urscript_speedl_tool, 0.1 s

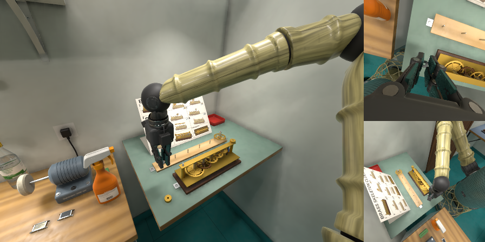R -71 361 395, 1 100 0, 85 -1 53, 13. Base. Camera 1349, 0 46 89, 100 0 0

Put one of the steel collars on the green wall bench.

speedl(in_tool([0.024, -0.047, 0.094, 0.00, 0.00, 0.00]), a=5)
rq_move(235)
set_base([0.000, 0.000, 0.00])
